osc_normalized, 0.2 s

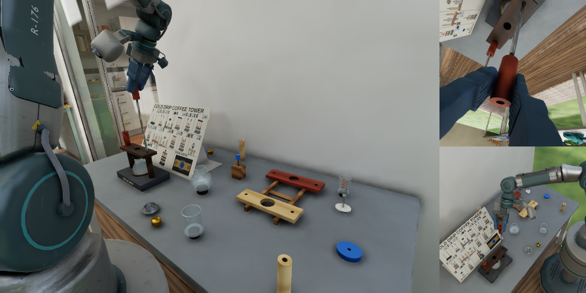R 486 345 373, -10 54 -84, -98 -18 1, 21. Base. Camera -23 -320 423, 79 51 -34, 52 -85 -7

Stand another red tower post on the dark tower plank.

[0.002, 0.006, -0.027, 0.000, 0.000, 0.000, 0.68, 0.000, 0.000, 0.000]
